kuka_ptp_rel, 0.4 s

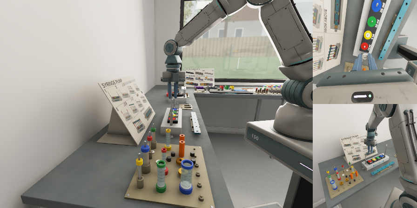R joints 17 26 -22 100 12 57 45, 473 -281 180, -1 1 -100, -100 -2 1, 17. Torso joints 491. Camera 679 421 338, -17 -95 -26, -98 18 -1

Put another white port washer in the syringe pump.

PTP_REL {A1 1.35, A2 5.11, A3 1.67, A4 3.22, A5 2.69, A6 -8.07, A7 -2.14}
GRIP(0.0)
